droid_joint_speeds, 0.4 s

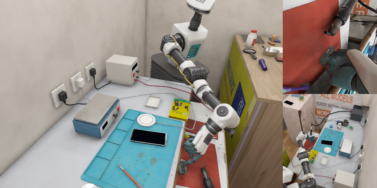R joints 90 9 11 -43 -85 13, 659 -460 52, -64 -42 -64, 73 -61 -31, 0, tips 33 78 94, 29 110 121, 6 40 64, -10 38 59, -22 37 54. Torso joints 129. Camera 1041 -865 676, -74 38 -55, 45 89 1

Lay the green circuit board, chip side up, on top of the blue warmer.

[-0.05, 0.00, 0.09, 0.01, -0.03, -0.03, 1.00, 0.000, 0.000, 0.000, 0.000, 0.000, 0.000, 0.000, 0.000, 0.000, 0.000, 0.000, 0.000, 0.000, 0.000, 0.000, 0.000]
